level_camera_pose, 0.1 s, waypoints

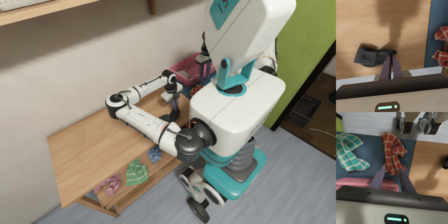R 187 622 840, 0 100 0, -83 0 -56, 45. L -14 710 656, 9 99 8, 75 -13 65, 6. Base. Camera 773, -7 75 66, 100 9 0
R547656460500600500417500444045 L497677414509599508575487565006 B500500500

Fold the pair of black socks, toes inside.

R547656460500600500418500443045 L492674410521597516577474558005
